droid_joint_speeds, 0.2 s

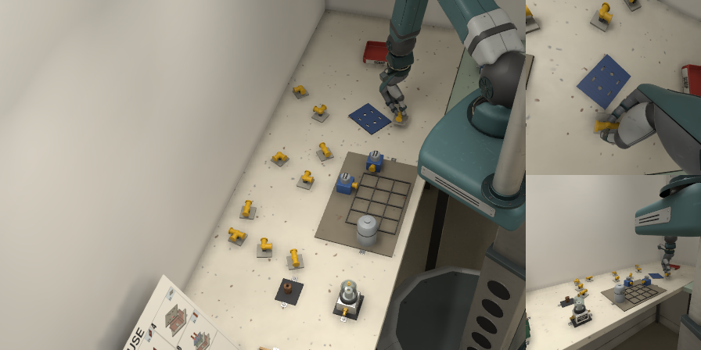R joints 24 64 104 12 -13, 424 -158 846, -59 11 -80, 79 -15 -60, 5, tips 15 32 124, 16 60 125, 6 44 71. Torso joints 819. Base. Camera -383 1043 2315, 50 -40 -77, -71 -70 -9

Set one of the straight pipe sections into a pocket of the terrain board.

[-0.26, -0.41, 0.46, -0.06, 0.99, 1.00, 0.000, 0.000, 0.000, 0.000, 0.000, 0.000, 0.000, 0.000, -0.005, -0.001, 0.000, 0.000, 0.00]
